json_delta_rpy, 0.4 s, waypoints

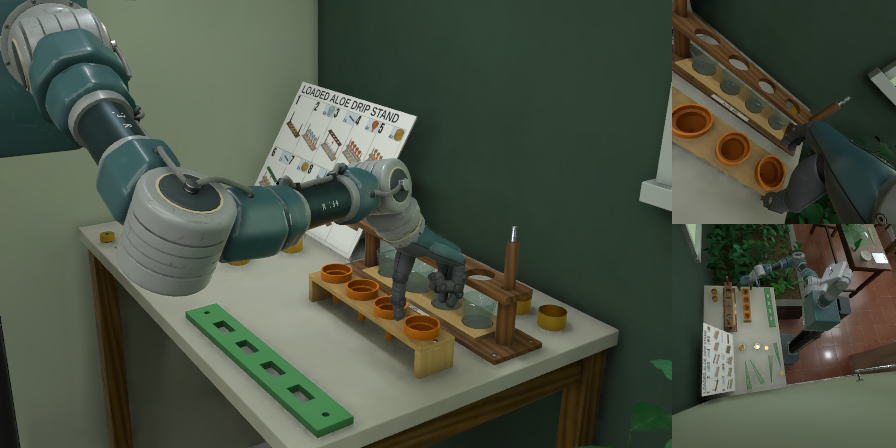R 492 -334 95, -1 0 -100, 99 11 -1, 72, tips 15 3 125, 24 90 126, 6 90 125, -10 40 66, -22 39 60. Base. Camera -92 -1174 595, 43 83 -35, 89 -46 1

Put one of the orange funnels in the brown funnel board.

{"arm": {"position": {"x": 0.2, "y": 0.3, "z": -18.6}, "rotation": {"roll": -0.1, "pitch": 0.0, "yaw": 0.0}, "grip": 0.67, "thumb": {"thumb_x": 0.0, "thumb_y": 3.0, "thumb_z": 0.0}, "index": {"index_x": 0.0, "index_y": -5.1, "index_z": 0.0}, "middle": {"middle_x": 0.0, "middle_y": -6.3, "middle_z": 0.0}, "ring": {"ring_x": -0.1, "ring_y": 0.0, "ring_z": -0.6}, "little": {"little_x": 0.2, "little_y": 0.0, "little_z": 0.1}}, "base": {"forward": -0.1, "left": 0.1, "turn_left": 0.0}}
